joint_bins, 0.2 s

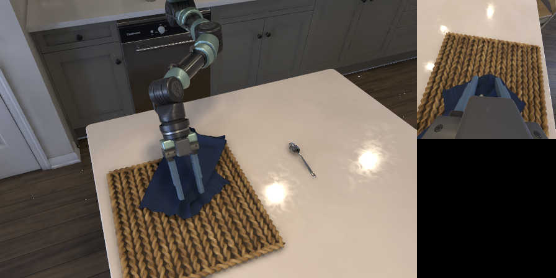R joints -4 96 93 50 -70 -69 -52, 723 -204 75, 55 1 -83, 2 -100 0, 40. Torso joints 536. Camera 1150 -335 666, -67 28 -69, 38 93 1

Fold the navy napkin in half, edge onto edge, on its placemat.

149 122 126 89 127 135 146 126 128
